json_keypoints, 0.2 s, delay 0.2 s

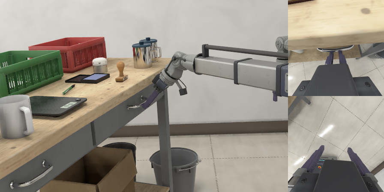R 793 -170 732, 0 0 -100, 0 -100 0, 80. L 851 456 790, 46 46 -75, 71 -71 0, 17. Camera -607 995 1255, 91 -33 -27, -36 -93 -7
{"right": {"points": [792.8, -170.1, 851.7, 792.7, -120.1, 731.7, 792.7, -220.1, 731.7]}, "left": {"points": [795.7, 400.5, 880.8, 864.3, 443.3, 790.2, 838.4, 469.2, 790.2]}}

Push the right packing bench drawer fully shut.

{"right": {"points": [793.3, -169.1, 851.5, 793.3, -119.1, 731.5, 793.3, -219.1, 731.5]}, "left": {"points": [779.6, 385.1, 880.5, 859.9, 416.9, 790.4, 811.5, 465.4, 790.4]}}
